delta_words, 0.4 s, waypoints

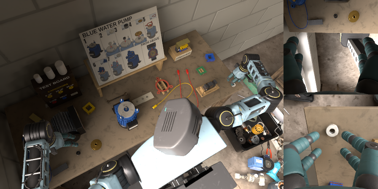R 635 1174 705, 0 100 0, -87 0 -49, 39, tips 19 -28 131, 19 27 131, -19 27 131, -19 -27 131. L -303 905 203, 0 100 0, 87 0 48, 112, tips 19 66 131, 19 -66 131, -19 -66 131, -19 66 131. Base. Camera 2009, 3 89 45, 100 -4 0

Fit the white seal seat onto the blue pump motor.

R left 2 down 20 near 2 tipaway 0 open 1t500500500i500500500m500500500r500500500 L right 0 tipaway 0
